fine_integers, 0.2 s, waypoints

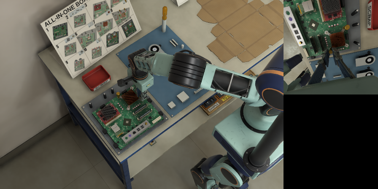R 438 238 72, 0 -1 -100, 100 3 0, 15. Base. Camera -184 678 1521, 38 -27 -88, -61 -80 -2
43789,23801,7172,21774,22542,-90,1463,0,0,0

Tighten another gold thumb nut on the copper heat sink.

44133,23689,7376,26317,16814,93,0,8,9,-1
